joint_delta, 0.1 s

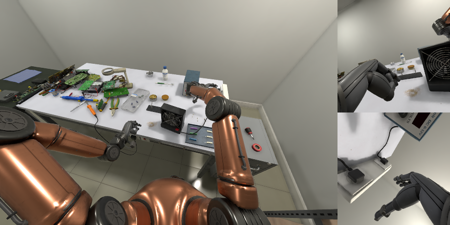R joints 3 66 7 53 -109 73 31, 678 -356 919, -22 -92 -31, 97 -21 -6, 81, tips 12 -10 103, 18 89 104, 3 89 105, -11 90 102. L joints 39 35 17 144 -37 -64 9, 447 152 868, 50 -56 -66, -85 -18 -50, 0, tips 17 -37 67, 15 -41 105, 5 -36 63, -9 -34 56. Torso joints 23. Camera 59 -3 1411, 67 -3 -74, -4 -100 0

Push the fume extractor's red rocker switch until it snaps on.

done
